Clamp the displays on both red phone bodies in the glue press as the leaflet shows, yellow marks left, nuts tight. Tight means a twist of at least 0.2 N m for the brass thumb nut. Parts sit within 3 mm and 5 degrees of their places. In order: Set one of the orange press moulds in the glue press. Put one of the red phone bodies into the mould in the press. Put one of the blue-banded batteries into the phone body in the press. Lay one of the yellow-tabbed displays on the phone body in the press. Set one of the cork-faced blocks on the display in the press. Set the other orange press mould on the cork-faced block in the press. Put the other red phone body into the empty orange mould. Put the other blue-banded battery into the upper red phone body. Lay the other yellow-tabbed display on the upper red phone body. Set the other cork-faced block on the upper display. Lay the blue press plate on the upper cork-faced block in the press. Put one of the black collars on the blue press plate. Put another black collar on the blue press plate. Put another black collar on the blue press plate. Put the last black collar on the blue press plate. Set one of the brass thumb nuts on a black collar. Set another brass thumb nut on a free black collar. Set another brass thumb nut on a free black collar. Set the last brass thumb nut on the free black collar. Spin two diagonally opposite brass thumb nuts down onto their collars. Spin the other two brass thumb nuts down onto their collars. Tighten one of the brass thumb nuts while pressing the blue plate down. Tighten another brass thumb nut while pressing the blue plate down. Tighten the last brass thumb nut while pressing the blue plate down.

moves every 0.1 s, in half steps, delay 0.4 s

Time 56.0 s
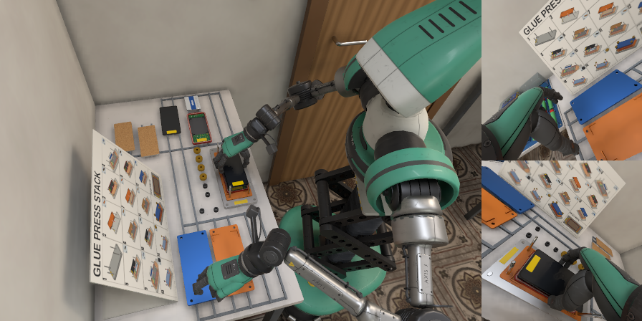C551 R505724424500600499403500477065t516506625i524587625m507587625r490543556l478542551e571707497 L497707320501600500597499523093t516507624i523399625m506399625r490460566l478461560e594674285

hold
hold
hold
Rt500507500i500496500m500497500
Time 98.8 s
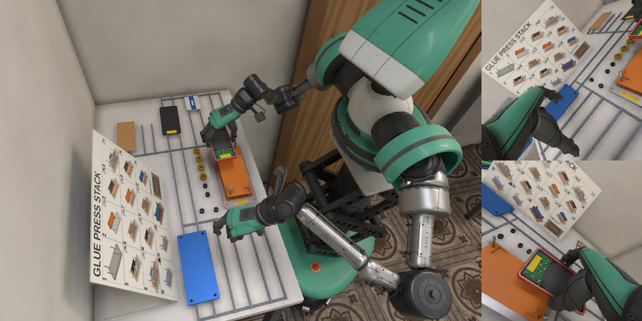C551 R495710437497600498404497473069t515504625i524588626m506588625r490543556l478541551e555717500 L508707355502600500600498491096t515509624i524398625m507398625r490460566l479461560e600677305

R505546497
R502530500
R500512502
R500502500
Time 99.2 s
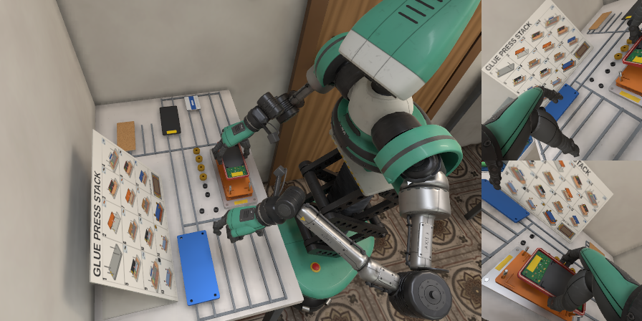C551 R504715423499600500403499477069t515504625i524588626m506588625r490543556l478541551e554719491 L508707355502600500600498491096t515509624i524398625m507398625r490460566l479461560e600677305

hold
hold
R500508500500500502500
R500516500501500504500
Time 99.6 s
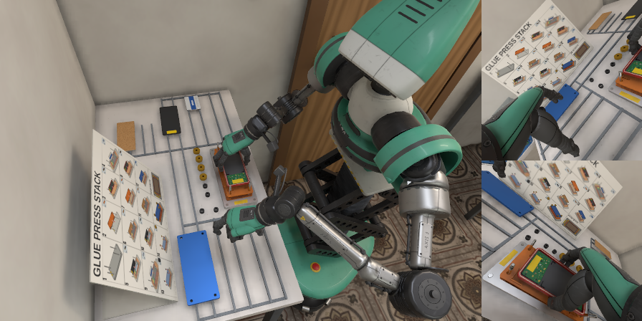C551 R505722423500600500403500477069t515504625i524588626m506588625r490543556l478541551e558721493 L508707355502600500600498491096t515509624i524398625m507398625r490460566l479461560e600677305

R500518500
R500514500
R500508500t499517499
hold
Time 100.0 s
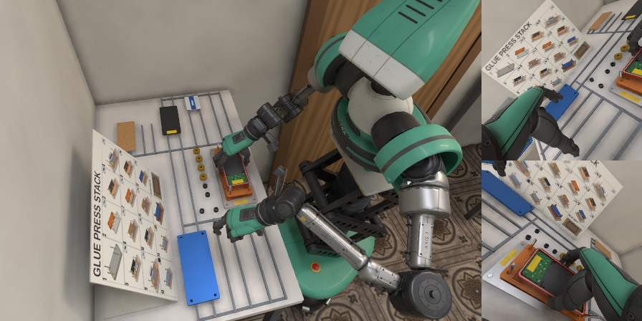C551 R505723423499600500403499476069t515504625i524588626m506588625r490543556l478541551e559721494 L508707355502600500600498491096t515509624i524398625m507398625r490460566l479461560e600677305

hold
R500502500t500509500i500497500m500495500
R500500500t501500500i500501500m500500501
Rt501499500m500501500
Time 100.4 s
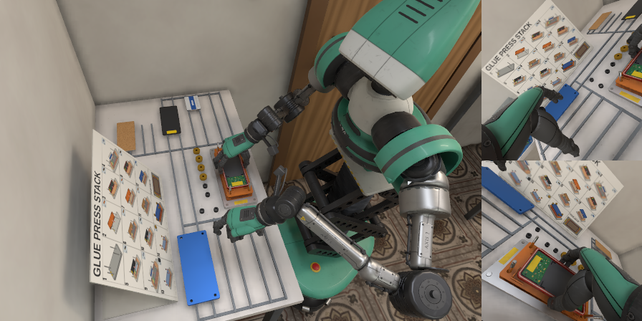C551 R504725423497600500403497477069t514504625i524588626m506588625r490543556l478541551e560721495 L508707355502600500600499491096t515509624i524398625m507398625r490460566l479461560e600677305

Rt500499500i500502500m500502500
Rt500499501i500502500m500503500
Rt500498500i500503500m500504500
Rt500496500i500504500m500505500
hold
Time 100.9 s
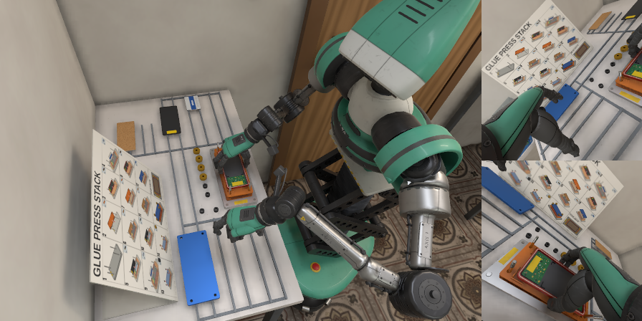C551 R504725423497600500403498477072t515502624i524589626m506588625r490543556l478541551e560721495 L508707355502600500600498491096t515509624i524398625m507398625r490460566l479461560e600677305

Rt500497500e505504495
Re525514478
Rt500501500i500501500m500502500r500498504l500500502e543524460
Rr500499503l500499503e551526449
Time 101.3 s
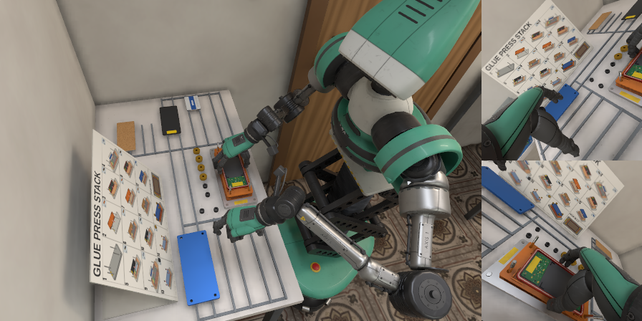C551 R504725423498600500403498477077t515500625i524592626m506592625r490543556l478541551e560721495 L508707355502600500600498491096t515509624i524398625m507398625r490460566l479461560e600677305

Ri500501500r500498507l501498506e554522443
Rr500500504e554518441
R500500502r500500504l500500503e542510453
Rr500500502l500500502e521504478
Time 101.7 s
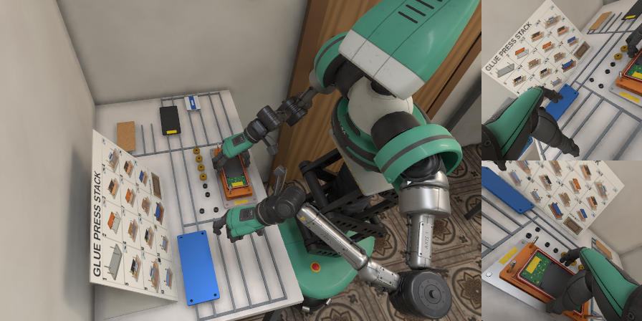C551 R504725423498600500403498476082t515497624i524594626m506594625r490543556l478541551e565724490 L508707355502600500600498491096t515509624i524398625m507398625r490460566l479461560e600676305

Rr500500502l500500502
hold
Rr500500502
Rm500499501r500499502l501500501
